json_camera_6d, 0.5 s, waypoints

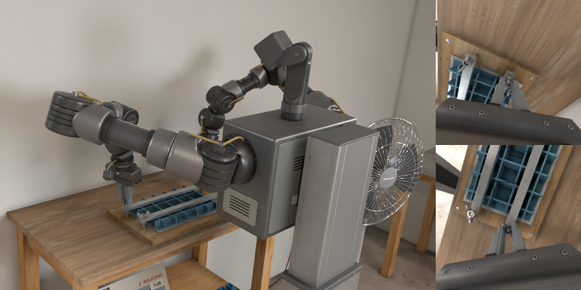R -53 113 1847, -15 99 5, -97 -16 20, 15. L -288 172 1627, 0 90 45, -83 -24 50, 15. Base. Camera 808, 8 -94 -33
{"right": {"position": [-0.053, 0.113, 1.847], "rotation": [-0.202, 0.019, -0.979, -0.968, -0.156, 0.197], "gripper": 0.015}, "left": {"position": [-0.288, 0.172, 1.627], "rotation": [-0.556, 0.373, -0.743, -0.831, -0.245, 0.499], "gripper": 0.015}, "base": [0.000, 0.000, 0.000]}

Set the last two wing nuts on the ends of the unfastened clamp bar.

{"right": {"position": [-0.055, 0.117, 1.848], "rotation": [-0.208, 0.019, -0.978, -0.967, -0.157, 0.202], "gripper": 0.000}, "left": {"position": [-0.290, 0.177, 1.628], "rotation": [-0.555, 0.373, -0.743, -0.832, -0.244, 0.499], "gripper": 0.000}, "base": [0.000, 0.000, 0.000]}
